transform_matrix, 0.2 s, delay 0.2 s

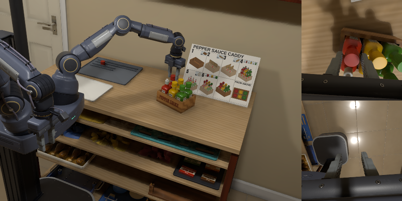R 350 -330 241, 0 0 -100, 0 -100 0, 40. L 496 597 146, -1 0 -100, 97 -26 -1, 39. Base. Camera 984 -1031 962, -30 81 -50, 92 39 7
right matrix: 1.000 -0.001 -0.003 0.350 -0.001 -1.000 0.000 -0.330 -0.003 0.000 -1.000 0.241; gripper: 0.040
left matrix: 0.261 0.965 -0.005 0.496 0.965 -0.260 0.005 0.597 0.003 -0.006 -1.000 0.146; gripper: 0.039
base: 0.000 0.000 0.000

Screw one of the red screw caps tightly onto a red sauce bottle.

right matrix: 1.000 -0.001 -0.003 0.350 -0.001 -1.000 0.000 -0.330 -0.003 0.000 -1.000 0.242
left matrix: -0.604 0.797 -0.002 0.495 0.797 0.604 0.005 0.597 0.005 0.002 -1.000 0.146; gripper: 0.038
